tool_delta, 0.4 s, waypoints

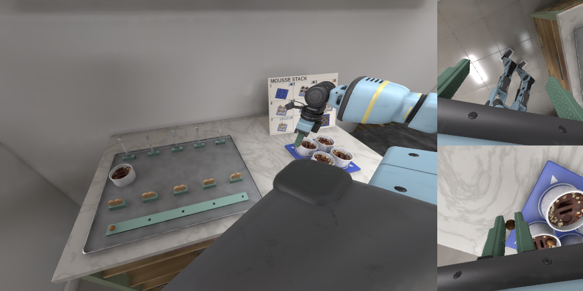R 329 419 484, 0 100 0, 62 0 79, 15. L -395 202 -126, 0 100 -1, 36 1 93, 110. Base. Head -39 42. Camera 538, 0 67 74, 100 0 0

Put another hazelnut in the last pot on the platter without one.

R457584521499500484496 L500500501500500500500
